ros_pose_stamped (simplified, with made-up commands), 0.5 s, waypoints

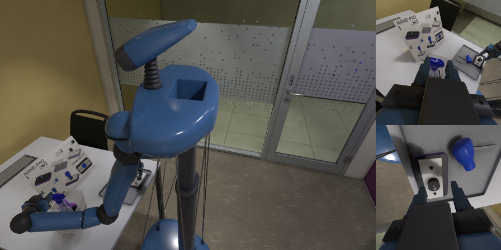R 286 -218 91, 14 -12 -98, 99 -4 14, 56. L 543 245 377, 34 -85 -41, -93 -37 0, 36. Base. Camera -252 834 1281, 13 -82 -56, -99 -16 0
right_pose: {position: {x: 0.2857, y: -0.2185, z: 0.0907}, orientation: {x: 0.722, y: 0.685, z: 0.009, w: 0.091}}
right_gripper: {position: 0.0556}
left_pose: {position: {x: 0.5428, y: 0.2449, z: 0.3765}, orientation: {x: 0.694, y: -0.472, z: 0.449, w: 0.306}}
left_gripper: {position: 0.0358}
base: {forward: 0.0000, left: 0.0000, turn_left: 0.000}

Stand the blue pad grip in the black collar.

right_pose: {position: {x: 0.3336, y: -0.1702, z: 0.0807}, orientation: {x: 0.575, y: 0.768, z: -0.172, w: 0.224}}
left_pose: {position: {x: 0.5435, y: 0.2443, z: 0.3753}, orientation: {x: 0.694, y: -0.472, z: 0.449, w: 0.306}}
base: {forward: 0.0001, left: 0.0001, turn_left: 0.000}
